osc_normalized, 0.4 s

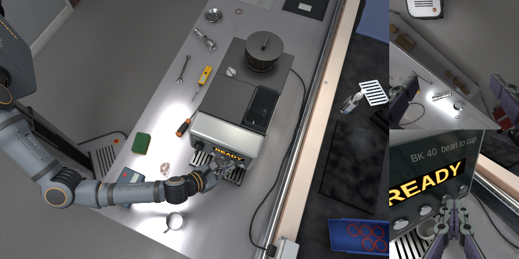R 648 -537 242, 86 13 -50, 15 -99 0, 0. L 402 336 499, 0 0 -100, 0 100 0, 106. Camera 470 -721 1113, 12 38 -92, 93 -36 -2

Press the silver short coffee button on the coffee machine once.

[0.028, 0.025, -0.002, 0.000, 0.000, 0.000, 0.99, -0.001, -0.003, 0.001, 0.000, 0.000, 0.000, -1.00]
